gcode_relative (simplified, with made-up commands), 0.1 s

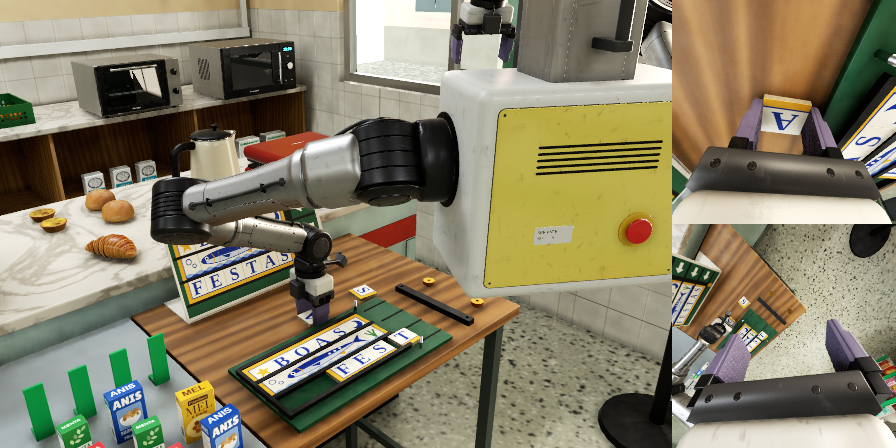R 507 -60 544, 21 0 -98, 0 -100 0, 94. L 392 325 14, -1 0 -100, -85 -53 1, 49. Base. Camera -724 388 697, 92 -10 -39, -12 -99 -2

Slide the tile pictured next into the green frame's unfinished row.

T2 G91 G1 X-0.4 Y-0.4 Z6.6 A0.0 B0.0 C0.0 S39.6
